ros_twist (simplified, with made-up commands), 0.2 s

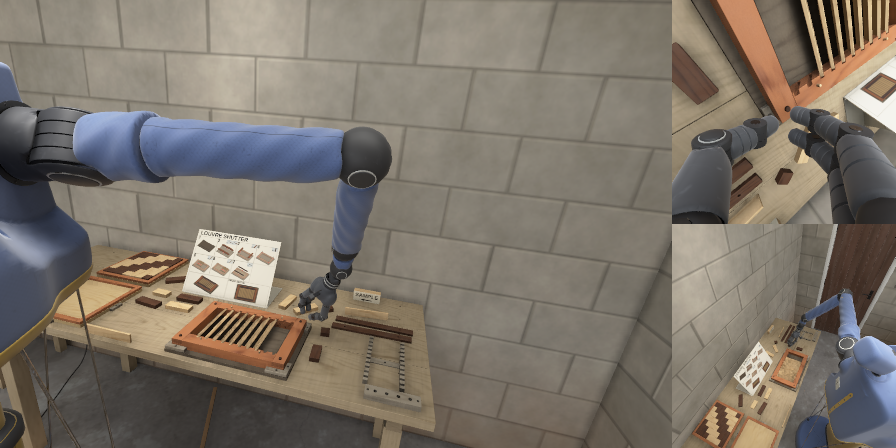R 389 -765 111, 35 33 -88, 68 55 48, 12, tips 0 -18 176, 15 16 177, -15 17 177. Base. Camera -637 -641 790, 94 -18 -29, -16 -98 9

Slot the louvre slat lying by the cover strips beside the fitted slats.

twist: {linear: {x: 0.086, y: -0.173, z: -0.001}, angular: {x: -0.19, y: 0.25, z: -0.62}}
gripper: {position: 0.014}
thumb: {thumb_x: 0.000, thumb_y: 0.000, thumb_z: 0.000}
index: {index_x: 0.000, index_y: 0.000, index_z: 0.000}
middle: {middle_x: 0.000, middle_y: 0.000, middle_z: 0.000}
cmd_vel: {linear: {x: 0.000, y: 0.000}, angular: {z: 0.00}}
